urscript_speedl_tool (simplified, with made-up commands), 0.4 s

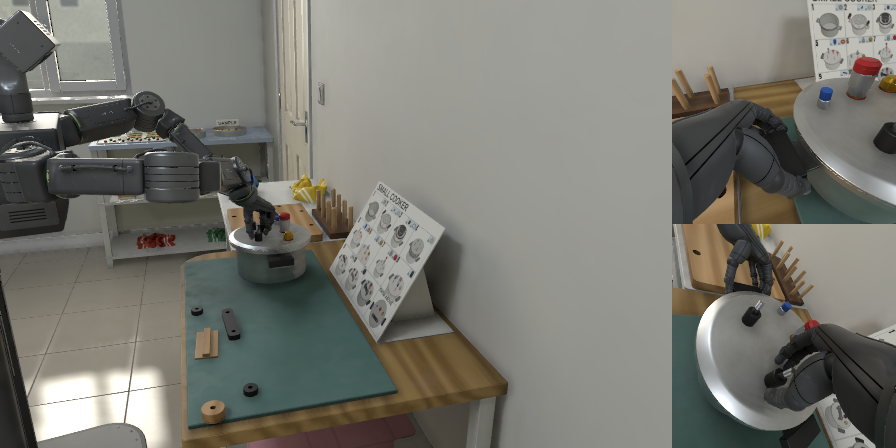R -201 483 1317, 0 100 1, 57 0 82, 30, tips 13 18 105, 20 60 106, 5 60 106, -8 34 54, -18 33 48. L -214 532 1492, 18 77 -62, -96 0 -27, 61, tips 13 -3 105, 18 -76 105, 4 -76 105, -11 -76 102, -23 -77 91. Base. Camera 624, 0 33 94, 100 0 0

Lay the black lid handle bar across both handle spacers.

right: speedl(in_tool([0.001, -0.002, -0.038, 0.00, 0.00, 0.01]), a=5)
right: rq_move(159)
right: set_thumb([0.000, 0.000, 0.000])
right: set_index([-0.001, 0.002, 0.000])
right: set_middle([0.001, 0.003, 0.000])
right: set_ring([0.000, 0.000, 0.000])
right: set_little([0.000, 0.000, 0.000])
left: speedl(in_tool([0.000, 0.000, 0.000, 0.00, 0.00, 0.00]), a=5)
left: rq_move(111)
left: set_thumb([0.000, 0.000, 0.000])
left: set_index([0.000, 0.000, 0.000])
left: set_middle([-0.003, -0.002, 0.000])
left: set_ring([0.000, 0.000, 0.000])
left: set_little([0.000, 0.000, 0.000])
set_base([0.000, 0.000, 0.000])
